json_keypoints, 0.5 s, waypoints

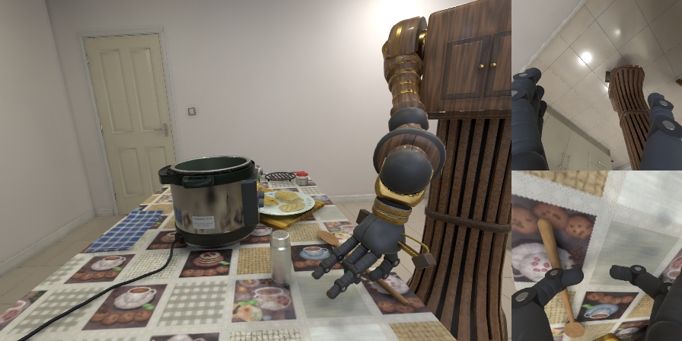R 677 -116 778, 12 -20 -97, 90 -40 19, 29, tips 0 -24 129, 23 103 129, 0 22 131, -23 103 129. L 435 370 1189, 0 0 -100, 0 -100 0, 126, tips 0 76 145, 23 -74 147, 0 -74 147, -23 -74 147. Camera 1106 25 1114, -69 -69 -23, -70 71 -5
{"right": {"points": [663.2, -91.8, 894.8, 655.1, -106.3, 773.5, 698.9, -125.9, 782.8], "thumb": [0.0, -24.2, 128.9], "index": [23.0, 102.5, 129.2], "middle": [0.0, 22.4, 130.9], "ring": [-23.0, 102.5, 129.2]}, "left": {"points": [435.5, 370.3, 1309.4, 435.4, 297.3, 1189.4, 435.4, 443.4, 1189.3], "thumb": [0.0, 75.8, 144.9], "index": [23.0, -74.1, 146.5], "middle": [0.0, -74.1, 146.5], "ring": [-23.0, -74.1, 146.5]}}

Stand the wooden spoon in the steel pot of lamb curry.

{"right": {"points": [621.7, -123.7, 898.3, 605.2, -116.2, 777.2, 648.6, -138.8, 779.7], "thumb": [0.0, -24.9, 129.0], "index": [23.0, 102.2, 129.4], "middle": [0.0, 23.2, 130.8], "ring": [-23.0, 102.2, 129.4]}, "left": {"points": [435.3, 370.2, 1309.4, 435.3, 297.1, 1189.4, 435.3, 443.2, 1189.4]}}
